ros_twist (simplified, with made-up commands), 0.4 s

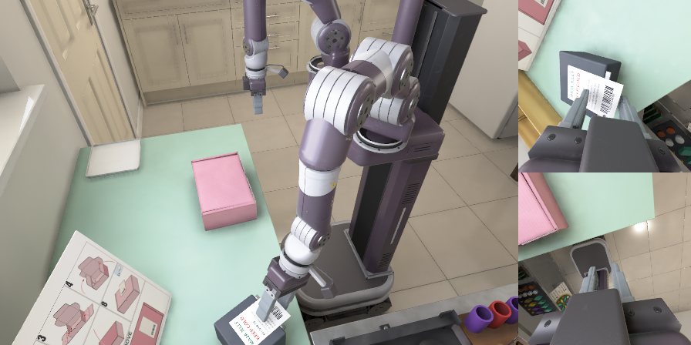R 288 -216 180, 1 0 -100, -10 -99 0, 28. L 391 448 82, 41 22 -88, -78 -41 -47, 56. Base. Camera 469 799 833, -12 -72 -68, -98 20 -3

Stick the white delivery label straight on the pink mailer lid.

right_twist: {linear: {x: -0.001, y: 0.000, z: 0.001}, angular: {x: 0.00, y: 0.00, z: 0.00}}
right_gripper: {position: 0.028}
left_twist: {linear: {x: 0.013, y: 0.008, z: 0.039}, angular: {x: -0.01, y: 0.01, z: 0.00}}
left_gripper: {position: 0.056}
cmd_vel: {linear: {x: 0.000, y: 0.000}, angular: {z: 0.000}}
